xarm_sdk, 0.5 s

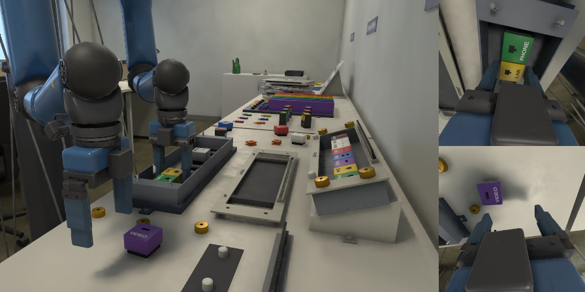R 370 -410 867, 0 0 -100, 0 -100 0, 94. L 354 -121 841, 0 0 -100, -100 1 0, 57. Base. Camera 664 -804 1118, -27 92 -27, 96 28 2
right.set_servo_cartesian([370.1, -410.1, 867.4, 180.0, -0.1, 0.0])
right.set_gripper_position(850)
left.set_servo_cartesian([353.7, -120.5, 841.2, 179.7, 0.2, -90.3])
left.set_gripper_position(512)
base.move(0.0, 0.0, 0.0)

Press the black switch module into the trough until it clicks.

right.set_servo_cartesian([369.7, -409.9, 867.3, 180.0, -0.1, 0.0])
left.set_servo_cartesian([349.9, -55.6, 886.2, 179.9, 0.0, -76.9])
left.set_gripper_position(593)
base.move(0.0, 0.1, 0.0)
